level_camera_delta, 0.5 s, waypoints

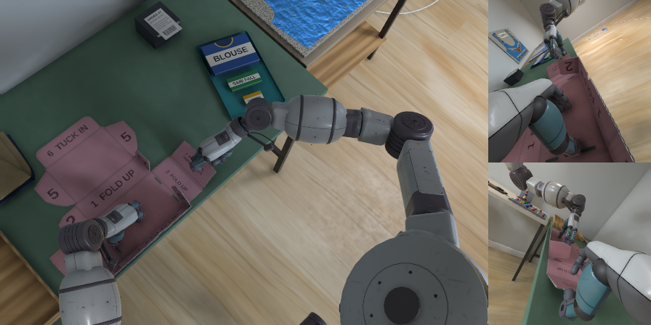R 43 1464 612, -28 95 -15, -84 -32 -45, 21, tips 24 29 131, 26 87 135, 8 54 93. L -184 1487 404, 0 100 1, -57 1 -82, 74, tips 21 -11 153, 30 -104 155, 6 -106 155. Base. Camera 1509, 11 91 39, 99 -11 0

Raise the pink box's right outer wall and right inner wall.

R506502510503501493496t501503501i500500500m500500499 L500520499498500500507t503502500i499494500m500497501 B500500501
